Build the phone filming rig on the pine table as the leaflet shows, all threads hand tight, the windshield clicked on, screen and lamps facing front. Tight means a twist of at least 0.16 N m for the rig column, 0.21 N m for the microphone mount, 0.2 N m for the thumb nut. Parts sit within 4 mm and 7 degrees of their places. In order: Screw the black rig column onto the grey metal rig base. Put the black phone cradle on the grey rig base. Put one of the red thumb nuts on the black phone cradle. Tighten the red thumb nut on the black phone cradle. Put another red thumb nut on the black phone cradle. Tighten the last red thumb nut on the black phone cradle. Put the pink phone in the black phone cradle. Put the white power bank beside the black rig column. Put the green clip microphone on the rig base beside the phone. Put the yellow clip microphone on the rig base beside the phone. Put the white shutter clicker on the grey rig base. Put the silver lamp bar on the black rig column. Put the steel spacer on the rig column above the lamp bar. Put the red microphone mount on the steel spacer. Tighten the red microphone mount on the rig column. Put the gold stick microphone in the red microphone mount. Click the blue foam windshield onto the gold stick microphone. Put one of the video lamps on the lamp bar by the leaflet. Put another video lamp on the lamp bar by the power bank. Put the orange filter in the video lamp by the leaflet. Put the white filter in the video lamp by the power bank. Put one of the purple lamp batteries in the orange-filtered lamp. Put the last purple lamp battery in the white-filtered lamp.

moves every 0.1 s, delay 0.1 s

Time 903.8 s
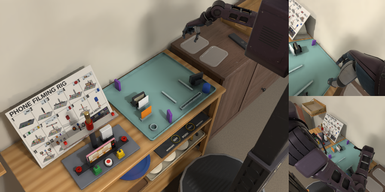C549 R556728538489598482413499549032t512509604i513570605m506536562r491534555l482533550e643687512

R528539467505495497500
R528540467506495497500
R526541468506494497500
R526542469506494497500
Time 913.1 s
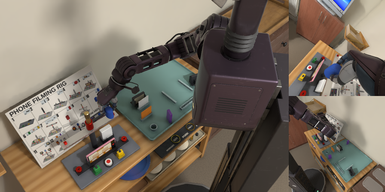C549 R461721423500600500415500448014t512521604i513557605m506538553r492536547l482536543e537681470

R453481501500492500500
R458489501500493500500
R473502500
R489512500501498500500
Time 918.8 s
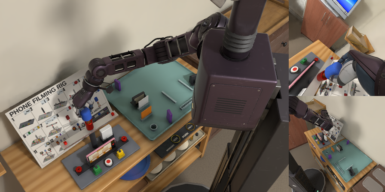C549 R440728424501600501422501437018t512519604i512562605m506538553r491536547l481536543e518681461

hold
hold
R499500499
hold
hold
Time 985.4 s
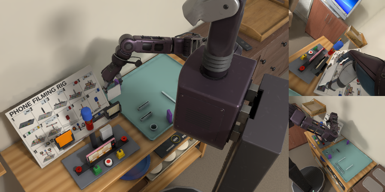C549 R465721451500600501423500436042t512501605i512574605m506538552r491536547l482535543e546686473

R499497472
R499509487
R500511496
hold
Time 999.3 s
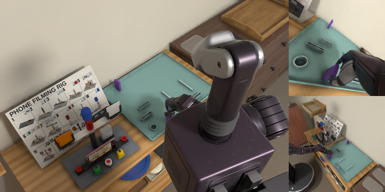C549 R528779462500600500464500593025t513513605i513564605m505536563r492534555l483533550e573705392

Rt500504500i500494500
Rt500505500i500499500
Rt500506499i501493499m500500499
Rt501513497i502487497m500500497r500500498l500500498
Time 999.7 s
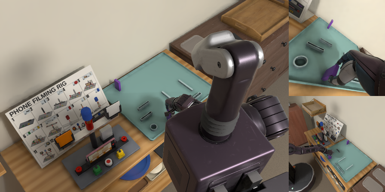C549 R528778462500600500464500593021t513515605i512562606m505536563r492534555l483533550e573705392

Rt501518495i502480494
R499494499m500500497r500500497
R499485499t501519496i502481495m500500497l501500498
R500471501500498500500r500500498
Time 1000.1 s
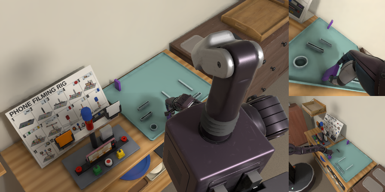C549 R528777462500600500463500593019t513516604i512560605m505536559r492534553l482533548e573705392

R499457503500493500500m500500497r500500498l501500498
R498447506500489500500
R497443509500486500500m500500497r500500498l500500498
R497441512500485500500
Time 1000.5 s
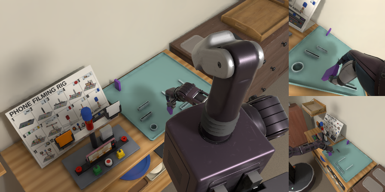C549 R528760464500600500455500589019t513516605i512560605m506537556r492533551l483533546e582703393

R497439514499484500500m500500498r500500498l500500498
R496440515499484500500e513471528
R496440517500485500500
R496441517500485500500m500501499r500501499l500501499
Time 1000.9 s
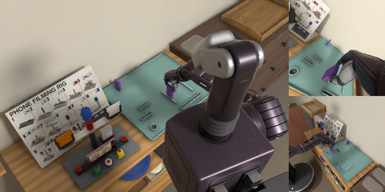C549 R527737470500600500437500578019t513516605i512560605m506537554r492533549l483533544e588694403

R496442516500485501500
R497451514499487500500
R497462510500490500500
R498476506500494500500r499501499l500501500
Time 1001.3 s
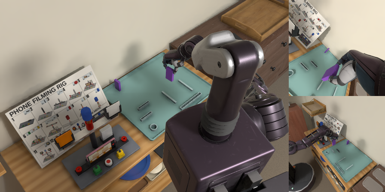C549 R526717476500600500424500565020t513516605i512560605m506537553r492534548l482534543e588683412

hold
hold
hold
hold
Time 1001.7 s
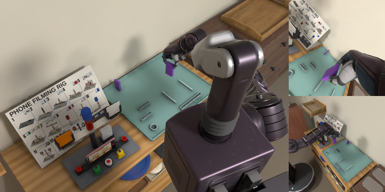C549 R526713477500600500421500562020t513516605i512560605m506537553r491535547l482535543e587680415

B500498504
B500495511
B500492519
B501489527
R500499499 B501485535
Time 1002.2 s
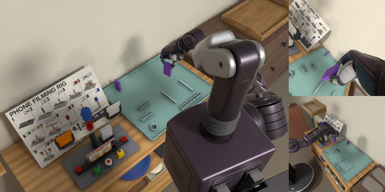C549 R523713477500600500420500560020t513516605i512560605m506537553r491535547l482535543e586680417

B501482542
B502479548
B502476555
B502474561
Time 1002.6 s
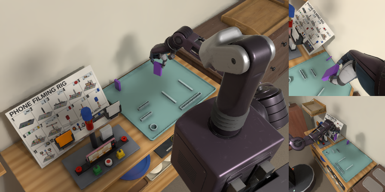C549 R511712478500600500413500550020t513516605i512560605m506537553r491535547l482535543e581680425

B503471567
B503469571
B503467576
B503466580
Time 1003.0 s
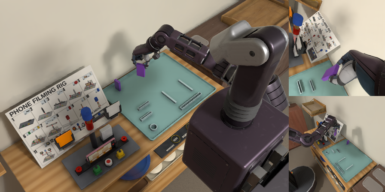C549 R491712475500600500405500532020t513516605i512560605m506537553r491535547l482535543e570680437

B504465582
B504464584
B504463586
B504463586
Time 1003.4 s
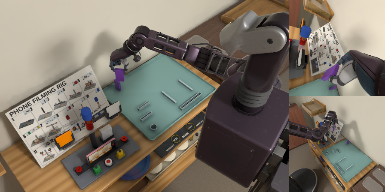C549 R468712467500600500400500509020t513516605i512560605m506537553r491535547l482535543e554680448

B505463587
B504464585
B504464583
B504465581
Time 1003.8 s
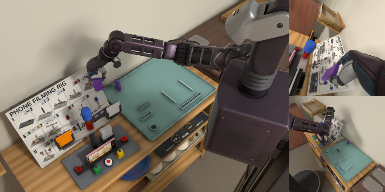C549 R447713453500600500401500484020t513516605i512560605m506537553r491535547l482535543e535680456

Rt500519495i503481494r500501499 B504467577
B503469574
B502470570
B502472565
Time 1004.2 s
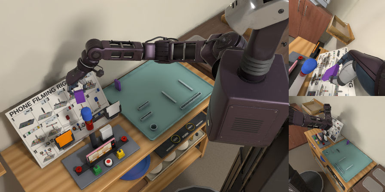C549 R431713436500600500408500462020t512516604i512560605m506537553r491536547l482535543e516680459

B502475559
B502478552
B502480545
B501483538
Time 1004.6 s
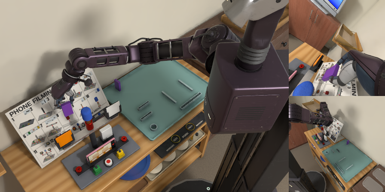C549 R422713420500600500416500446020t511516604i512559605m506537553r491536547l482535543e501680458

B501487530
B500490523
B500494515
B500497507
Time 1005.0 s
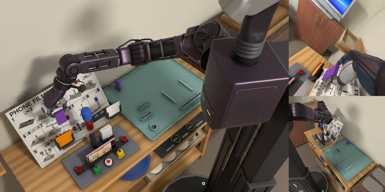C549 R418713411500600500421500438020t511516604i512559605m506537553r491536547l482535543e493680456

hold
hold
R495509495499498500500
R491518492499497499500t502519496i503482495
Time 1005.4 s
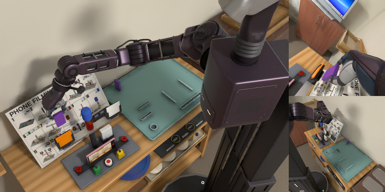C549 R417713410500600500422500437020t511516604i512559605m506537553r491536547l482535543e492680456

R492521492
R497517496500499500500
R501510499
hold
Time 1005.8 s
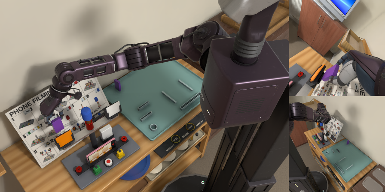C549 R414720408501600499424500435020t511516604i512559605m506537553r491536547l482535543e491681452

hold
Rt503520495
hold
hold
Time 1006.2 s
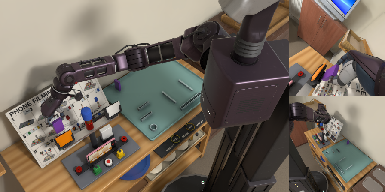C549 R415721408501600499424500435020t512516604i512559605m506537553r491536547l482535543e491681451

R501499499
R501499498501502500500
R501500497501503500500
R501502496
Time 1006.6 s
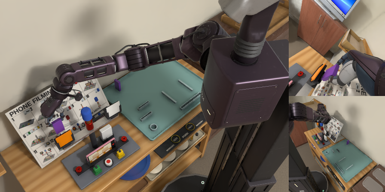C549 R414721408501600499423500436020t513516604i512559605m506537553r491536547l482535543e491681451

R501503498500501500500
R501504499
R501503500
R502503499
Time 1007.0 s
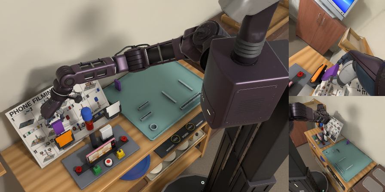C549 R414722407501600500422501437020t513516604i512559605m506537553r491536547l482535543e491682451

R502503499
R502503498
R501503498
R502503498
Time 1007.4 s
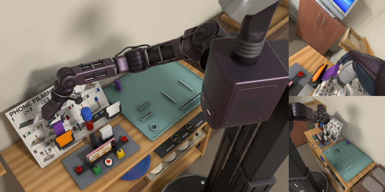C549 R414724407501600500422501437020t513516604i512559605m506537553r491536547l482535543e492683450

R502503499
R502503499
R501504499
R501505499
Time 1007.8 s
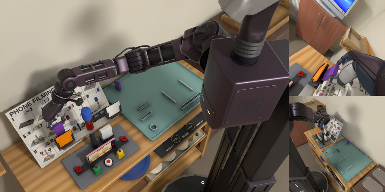C549 R415726407501600500422501437020t513516604i512559605m506537553r491536547l482535543e492683450

R501504499
R501502499
hold
hold
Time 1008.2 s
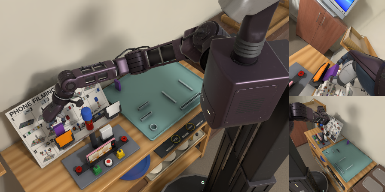C549 R415727407501600500422501437020t513516604i512559605m506537553r491536547l482535543e492684449

hold
R502499499
R503500499501500501500
R503502499
R502503499
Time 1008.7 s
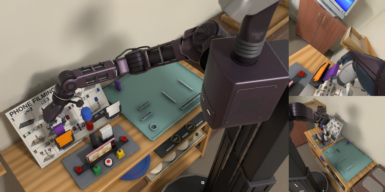C549 R415728407501600500422501437020t513516604i512559605m506537553r491536547l482535543e492684450

R501505499
R501505499
R502505499
R502505499
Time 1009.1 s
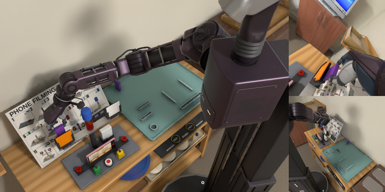C549 R415730407501600500422501437020t513516604i512559605m506537553r491536547l482535543e493685449

R501506499
R501506499
R501505499
R501505500
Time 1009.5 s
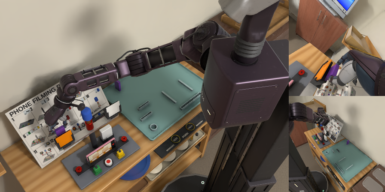C549 R415732407501600500422501437020t513516604i512559605m506537553r491536547l482535543e493685448

R501505500
R501505499
R502505499
R502505499
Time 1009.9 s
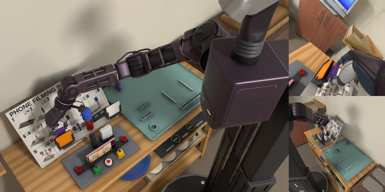C549 R415735407500600500422501437020t513516604i512559605m506537553r491536547l482535543e493686448

R501504499
hold
R501499499
hold
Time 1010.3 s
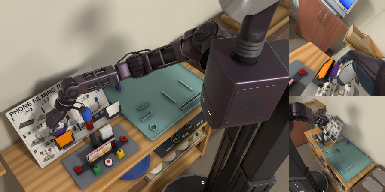C549 R415736407500600500422500437020t513516604i512560605m506537553r491536547l482535543e493686447

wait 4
Rt501515497i502485496
Rt500506499i501494499
Rt500499500i500501500
Rt500497500i500503500
Rt500496500i500505500
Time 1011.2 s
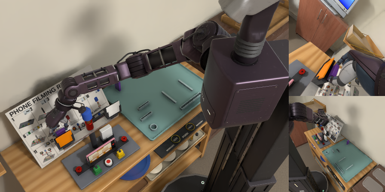C549 R415736407500600500422501437022t512514605i512561605m506537553r491536547l482535543e493686447

Rt500492500i500509500m500499504r500498502l500499503
Rt500495500i500507500m500499506r500498505
Rt500498500m500499506r500499504l501498503
R501498499m500500505l501499504
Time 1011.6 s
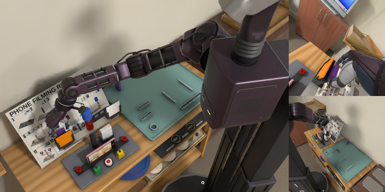C549 R415736407500600500422501437032t512508605i512569605m506536558r492534550l482534546e493686447

R501489499r500501503
R502478500500501501500m500500502
R503470505499505501500r500500503
R505468513498510500500m500500501l500500501
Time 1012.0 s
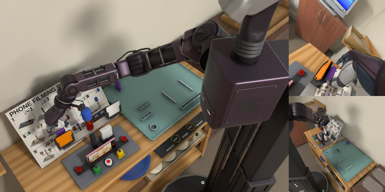C549 R415731407500600500421500438032t512509605i512570605m506536561r492535553l482533549e493686449

R507477523497514500500
R509489532497517500500
R510500537497517500500
R510505538497517500500
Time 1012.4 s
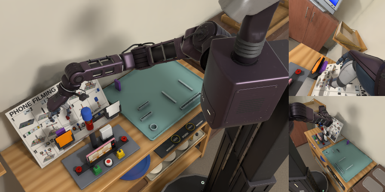C549 R417723415499600497412498452032t512509605i512570605m505536562r492534555l482533550e497685457

R510509537497517500500
R510511535497517500500
R509509529497514500500
R507507522498510500500
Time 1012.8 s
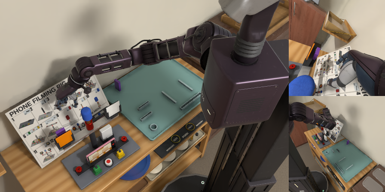C549 R421727432498600492403496477032t512509605i512570605m505536562r492534555l482533550e505687466

R504504512499506500500
hold
hold
hold
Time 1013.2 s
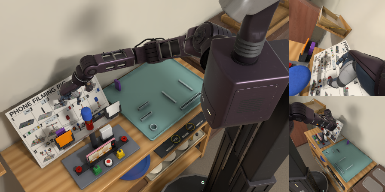C549 R422728436497600491401496484032t512509605i512570605m505536562r492534555l482533550e509688468

B497498500
B489493501
B476484502
B464476502
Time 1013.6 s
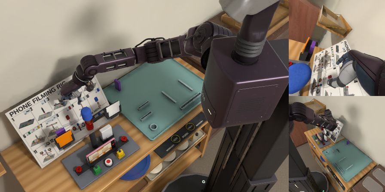C549 R424729438498600491401496484032t512509605i512570605m505536562r492534555l482533550e510688470

B456470502
B452468502
B454469503
B459473503
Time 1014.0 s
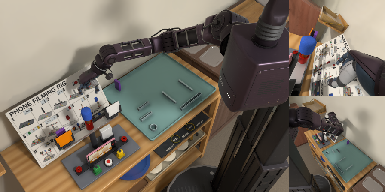C549 R441728454497600491402496483032t512509605i512570605m505536562r492534555l482533550e525688484

B469479502
B482488501
hold
hold
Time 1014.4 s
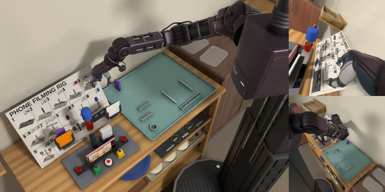C549 R451728462497600491402495482032t512509605i512570605m505536562r492534555l482533550e536688494

hold
hold
hold
hold
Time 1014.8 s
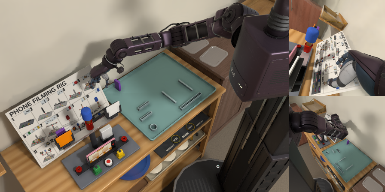C549 R449729461498600491402496482032t512509605i512570605m505536562r492534555l482533550e536688494

hold
hold
hold
R501504499e500504500
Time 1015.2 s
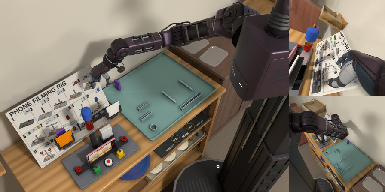C549 R450728461498600491402496482032t512509605i512570605m505536562r492534555l482533550e536688494

R501512500e500512500
R501520500e500520500
R501523499e500523500
R501522499e500522501
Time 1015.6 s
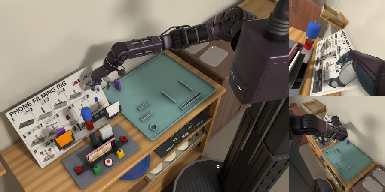C549 R450734461498600491402496482032t512509605i512570605m505536562r492534555l482533550e536692494

R501516499e500519501
R501507499
hold
hold
